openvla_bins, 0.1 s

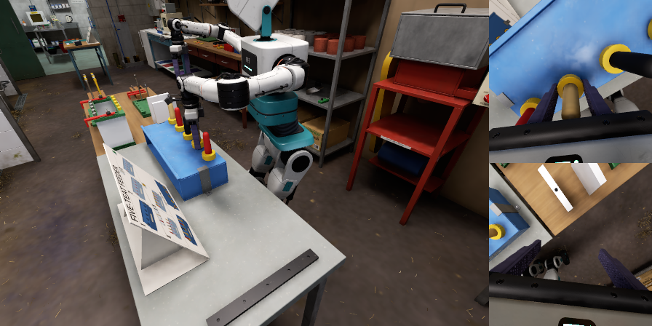R -352 -508 1394, 4 82 57, 21 -57 80, 128. L -202 -87 1039, 4 82 57, -13 -56 82, 53. Base. Camera 643, -4 -82 -57

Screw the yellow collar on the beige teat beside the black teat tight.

128 128 128 128 128 128 255 128 128 128 130 162 152 90 128 128 128
